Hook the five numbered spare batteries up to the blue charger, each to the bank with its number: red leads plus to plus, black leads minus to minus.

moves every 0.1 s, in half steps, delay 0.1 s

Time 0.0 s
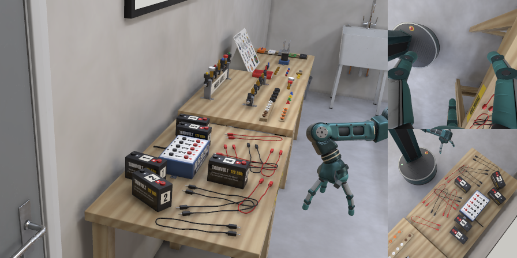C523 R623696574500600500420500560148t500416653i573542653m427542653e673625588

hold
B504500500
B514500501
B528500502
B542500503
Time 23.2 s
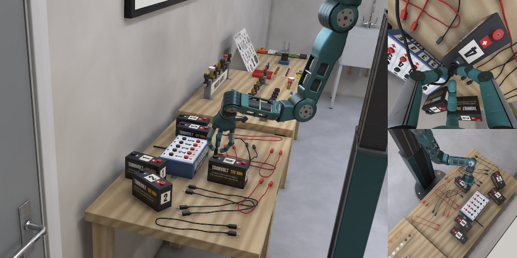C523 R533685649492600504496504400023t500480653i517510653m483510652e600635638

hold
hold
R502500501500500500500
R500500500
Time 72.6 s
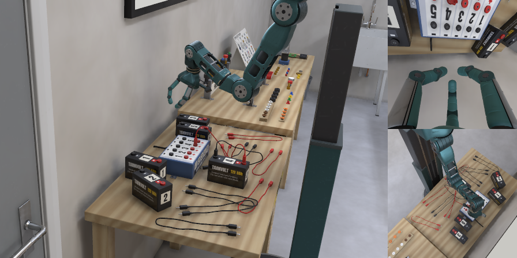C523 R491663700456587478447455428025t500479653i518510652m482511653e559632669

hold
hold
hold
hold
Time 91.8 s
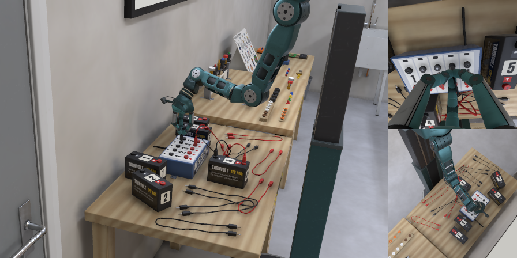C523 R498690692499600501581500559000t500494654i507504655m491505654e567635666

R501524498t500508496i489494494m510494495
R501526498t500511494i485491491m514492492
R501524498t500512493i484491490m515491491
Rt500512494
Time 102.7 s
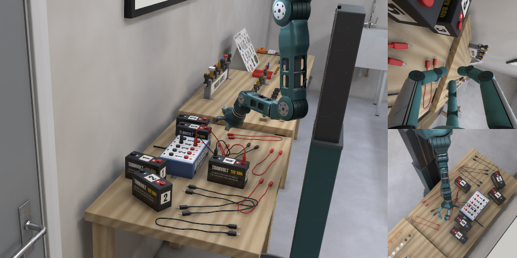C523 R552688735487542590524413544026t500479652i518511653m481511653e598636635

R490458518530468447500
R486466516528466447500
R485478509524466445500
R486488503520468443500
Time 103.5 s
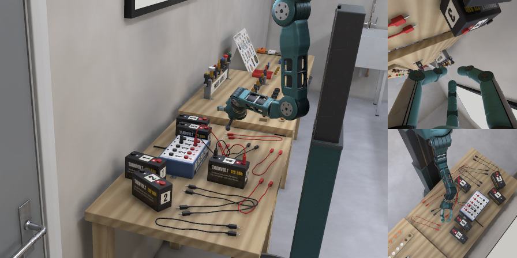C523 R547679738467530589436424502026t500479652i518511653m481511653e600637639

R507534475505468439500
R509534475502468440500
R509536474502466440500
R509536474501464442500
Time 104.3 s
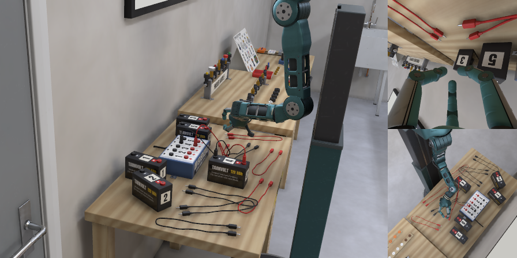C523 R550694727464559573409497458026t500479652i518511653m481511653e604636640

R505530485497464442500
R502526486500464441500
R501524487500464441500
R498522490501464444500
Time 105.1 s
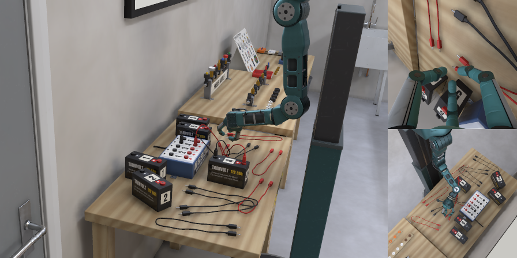C523 R551705721491580560467554423026t500479652i518511653m481511653e601637645

R497522486501470457500
R501518487501478472500
R501510492501488487500
R502504496500496496500
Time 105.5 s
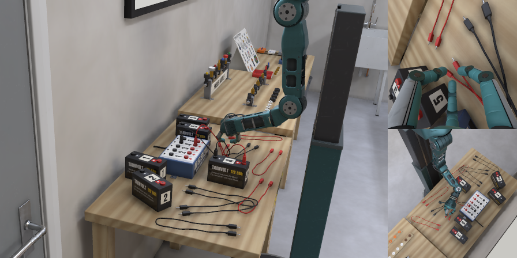C523 R551709719501580560498560420026t500479652i518511653m481511653e601637646

R500500500
hold
hold
R503514514499502502500
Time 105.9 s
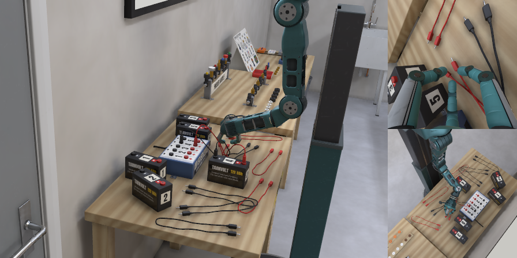C523 R551709719501580560499560420026t500479652i518511653m481511653e600638646

R503530528
R501540529
R500540520
R500532511
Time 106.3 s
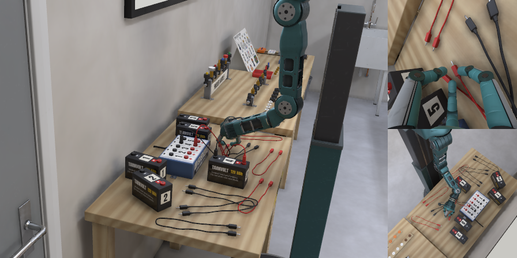C523 R551715723501580560498560420026t500479652i518511653m481511653e594638648

R500520504
R501510498
hold
R501508498500500500500i503502501
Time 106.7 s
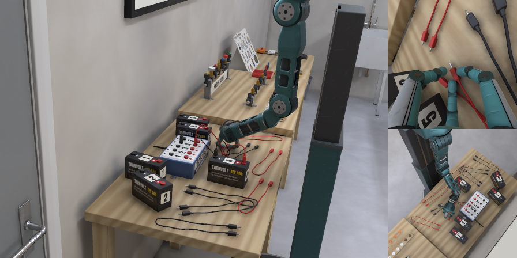C523 R551718724501580560498560420023t500479652i516509652m483510651e592639649

hold
Rm498501502
Ri504502502
Rt500504500i499499501m501499501
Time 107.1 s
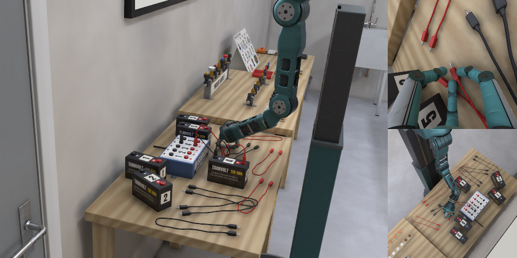C523 R551718724501579561498561421023t500479652i516509651m483510651e592639649

Ri498499501m502499501
Rt500505500m503498501
Rt500505500i500500501m500500501
Rt500505500i502501501m498501501
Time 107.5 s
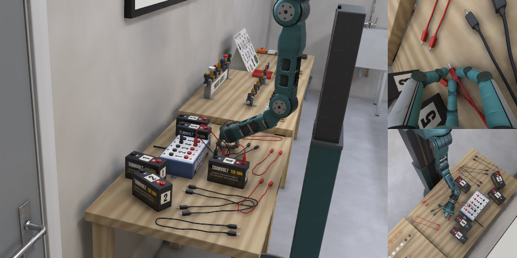C523 R551718724501580561498561420016t500484652i514508652m486508652e592639649

Rt500505500
Rt500505500
Rt500505500
Rt500501499i501500500m500500501
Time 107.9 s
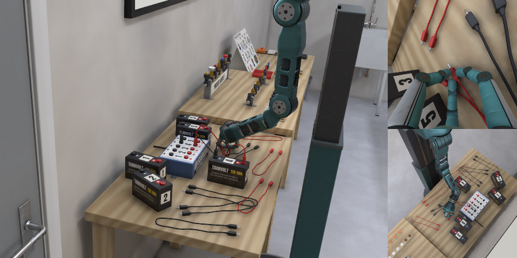C523 R551718724501580561498561420012t500489653i514508651m486508652e592639649

Rt500505497i494496498m506496498
R502502501t500506497
R502496501i493496497m507496497
R502486501t500506497i492496496m508496496
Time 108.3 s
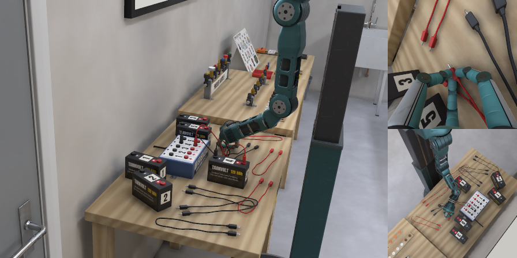C523 R551718724501580560498560420009t500492651i514508652m487508652e593639649

R500474500t500506497i491495495m509495495
R501470498i490494495m510494495
R501476498t500504498m511494494
R500484500t500504498i488493494m511493494
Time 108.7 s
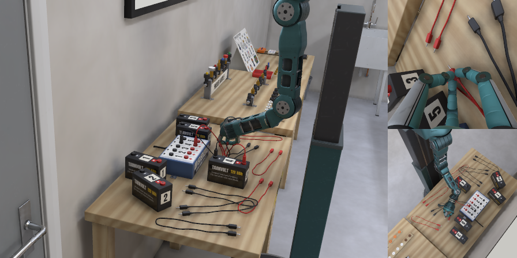C523 R552713724501580560498560420005t500496649i513507651m488507651e595638647

R500492500t500505497i487493493m512493493
Ri486492492m514492492
Rt500505497i485492491m515492491
hold
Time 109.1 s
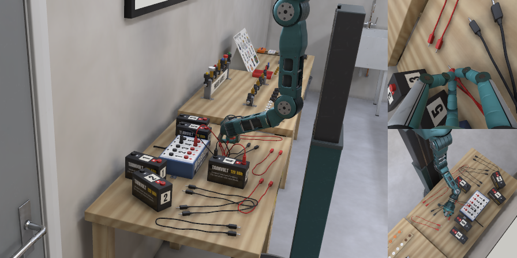C523 R552712724501580560498560420004t500498648i512507651m488507651e597638647

hold
R499476493495510502500
R499454487489520504500
R489452486477532512500t500504498
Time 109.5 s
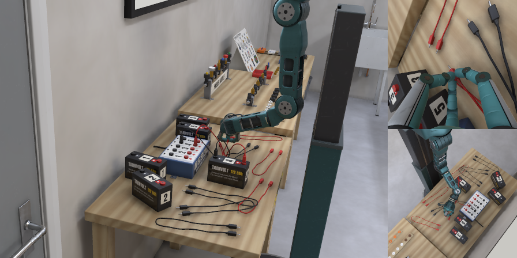C523 R551707723504582557492557419004t500498648i512507651m488507651e598638646

R482466492465542520500
R486482496457546523500
R500492496452546520500
R510490491447544521500i485492491
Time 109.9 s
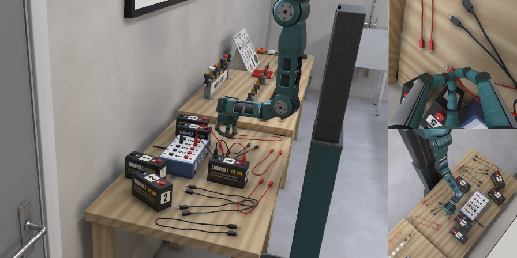C523 R550703720505595531459530414004t500498649i512507651m488507651e592639649

R507476488447536522500i485492491
R489450484447518527500i485492491m515492491
R463426484450500530500i485492491m515492491
R442414483460478533500i485492491m515492491
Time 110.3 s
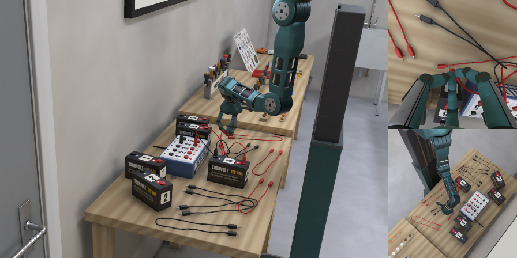C523 R547694716488599494444489418004t500498649i512507651m488507651e586639654

R430416480469462530500i485492491m515492491
R422424473477448527500i485492491m515492491
R421432466482440525500i484492491m515492491
R424448460487436520500i484492491m515492491
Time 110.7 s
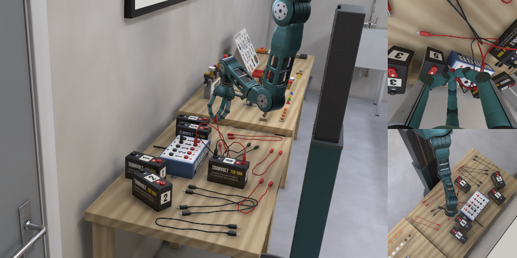C523 R531677710476592470479465409004t500498649i512507651m488507651e580638662

R428462460487434514500i484492491m515493491
R431484459485432509500i484493491m515493491
R436504461483434504500t500503498i484493491m515493491
R446534470478438495500i484493491m515493491
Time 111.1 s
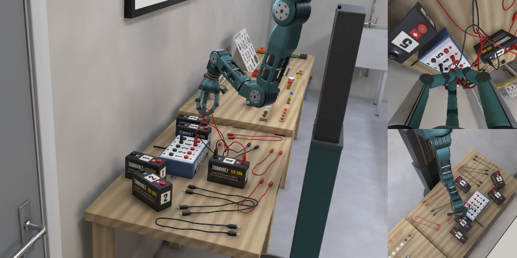C523 R519673702486588454520457412003t500498649i512507651m488507651e574637667

R458558482473444486500i484493491m515493491
R482572496470458478500i484493491m515493491
R503572508473474473500i484493491m515493491
R515560511481486479500i484493491m515493492
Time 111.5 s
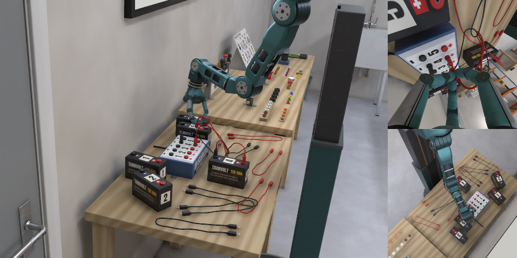C523 R513684699515577438542438434004t500498648i512507651m488507651e562631677

R510540507491494490500i484493491m515493492
R506520501i484493491m515493492
Ri484493490m516493491
R502502496i484493491m516493491
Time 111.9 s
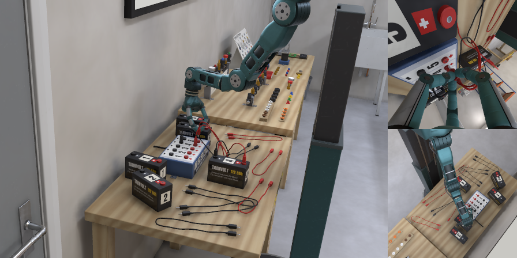C523 R515691700523571434540431440004t500498648i512507651m488507651e555627683

Ri484493491m516493491
Ri484493491m516493491
R499500502i484493491m516493491
Rt500503499i484493491m516493491
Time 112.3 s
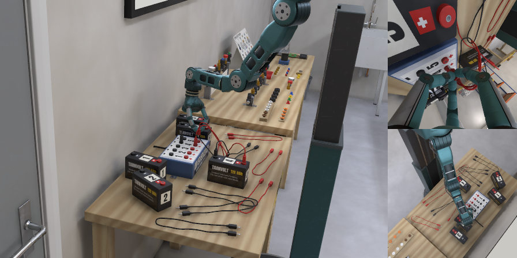C523 R515691700523571434540431440004t500498648i512507651m488507651e556627682

R501508503496500498500i484493491m516493491
R501520503490500498500i484493491m516493491
R501524503488500497500i484493491m516493491
R499516502i484493491m516493491
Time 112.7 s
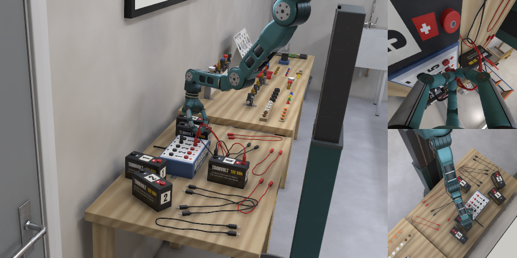C523 R515694700524568431539428443004t500498649i512507651m488507651e554625685

R499504502i484493491m516493491
R500500500500500500500i483493490m516493491
R501502498i483493490m516493491
R501504498i483494490m516493491
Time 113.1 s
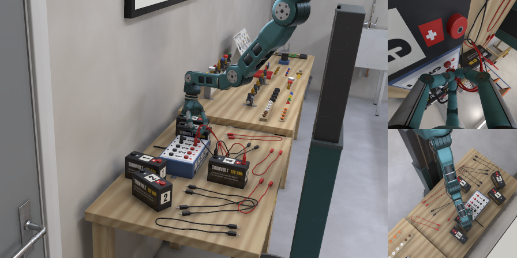C523 R515695700525567429539427444004t500498649i512507651m488507651e553623687

R500506500i483494491m516493491
R501508498i483494490m516493491
Ri483494490m516493491
R502506496i483494491m516493491
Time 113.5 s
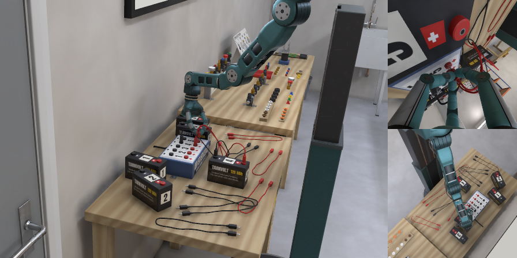C523 R515696701524567430539427444003t500498649i512507651m488507651e552623687

Ri483494491m516493491
Ri483494491m516493491
Ri483494491m516494491
Ri483494491m516494491
Ri483494491m516494491
Ri483494491m516494491
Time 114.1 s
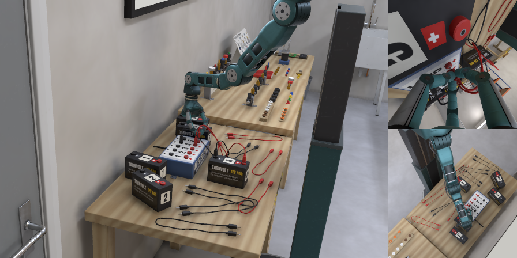C523 R515696701524567430539427444003t500498649i512507651m488507651e552623687

R502506496i483494491m516494491
R502508495t500502499i483494491m516494491
Ri483494491m516494491
R502508495i483494491m517494491
R502506496i483494490m516494491
R502506496i483494490m517494491
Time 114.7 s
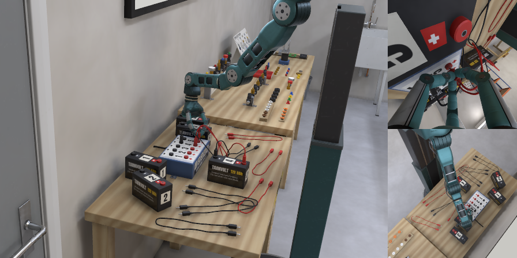C523 R515697700524567430539427444003t500498649i512507651m488507651e552623687

R502508496i483494490m517494491
Ri483494490m517494491
Ri483495490m517494491
Ri482495491m517494491
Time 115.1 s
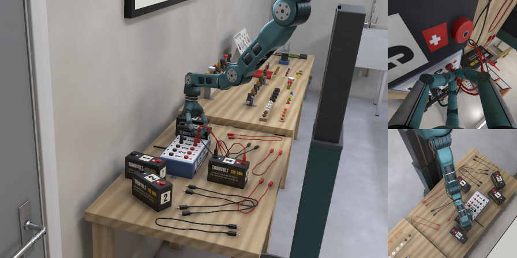C523 R515697700524567430539427444003t500498648i512507651m488507651e552623688

Ri482495491m517494491
Ri482495491m517494491
R501500498t500501500i491497496m509497496
R502500496t500501500i499500500m501500500
R503500497t500499500i501500500m499500500
R503500499t500498500i501501500m499501500
R500498500508502501500t500497500i501501499m499501499
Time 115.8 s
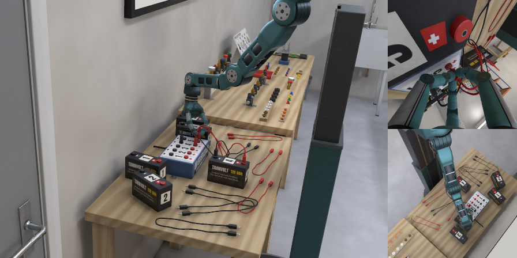C523 R515697700524567430539427444005t500498649i514508652m487508652e552623687

R501492498524506506500t500496500i502501499m498501499
R503488493534508508500t500489502i505503500m495503500
R505486489542508509500t500488503i505503501
R505484489550510511500t500489503i503502501m497502501
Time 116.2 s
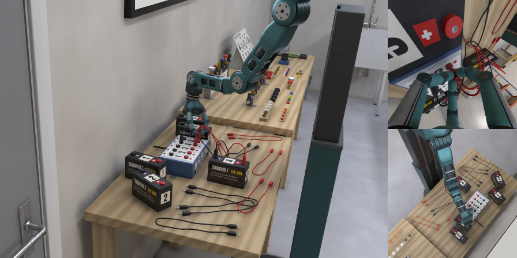C523 R515695700519579441539439431016t500490650i517510651m483510651e561632675

R505482489553512512500t500493502i500500501m500500501
R504482486555512513500i498499501
R504482486557512514500
R505484485557512514500
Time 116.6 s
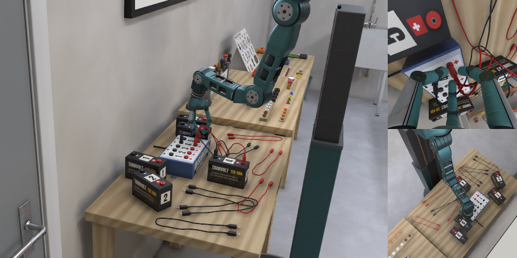C523 R516692699508596475537474411024t500481652i518510653m482510652e575638660

R506488487545510511500
R503494493
hold
R497502503500500500500
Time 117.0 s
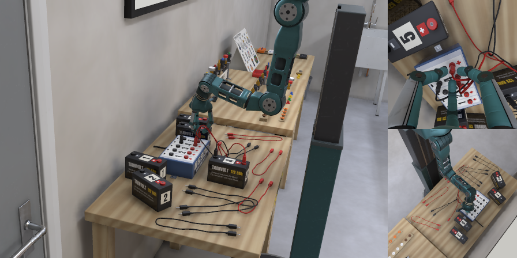C523 R517690697500600500532500405023t500481652i517510653m482510652e582639654

R497502501
hold
Rt500501500i499499500m501499500
Rt500505500i495497500m504498500
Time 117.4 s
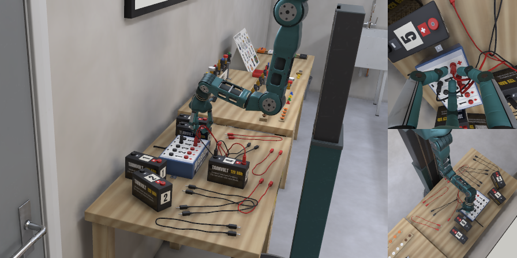C523 R516690697500600500532500405023t500481652i517510653m482510652e582639654

R502500496
Rt500505500i495497500m504497500
Rt500505500i495497499m504497500
Rt500505500i495497500m504497500
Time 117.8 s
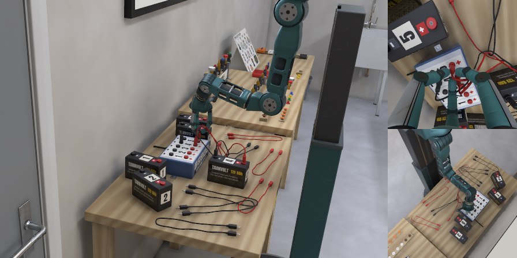C523 R517690697500600500532500405013t500486652i512507653m486508653e583639654

Rt500505500i495497500m505497500
Rt500505500i495497500m505497500
Rt500505500i495497500m505497500
R497506501t500506499i494497499m505497499
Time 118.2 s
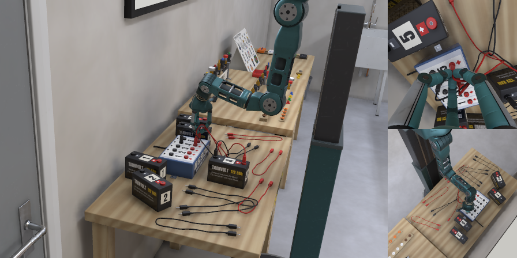C523 R517690697500600500532500405003t500491653i509505654m492505653e583639654

R499514502t500507499i498499499m505497500
R499518502t500503498m506497499
R502522501
R503524499t500506497i493496497m505497497
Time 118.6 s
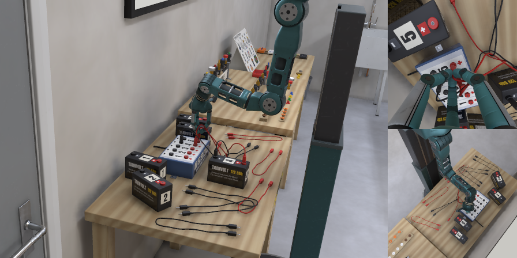C523 R516691697500600501532501405000t500491654i509505654m494503654e582639655

R503524499t500510496i489494495m508495495
Rt500513494i485491492m512493492
Rm513493492
R502516501t500512494
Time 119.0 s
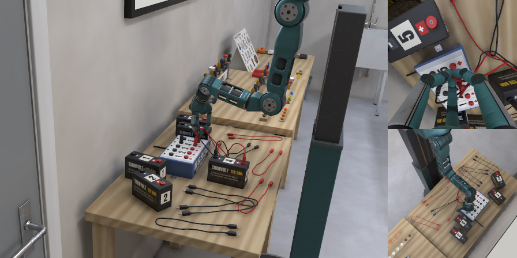C523 R516692697500600500532500405000t500493653i508505653m494503653e582639655

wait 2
R502520501
R502522501
R503526499
R503526499
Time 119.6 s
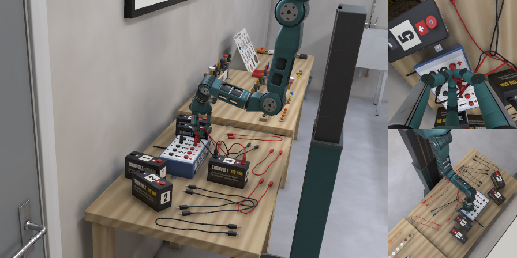C523 R516692697500600501532501405000t500493653i508505653m494503653e582639655

R503526499
hold
hold
R497502501t500510495m512493493
R500500500500500500500t500503497i493496496m505497496
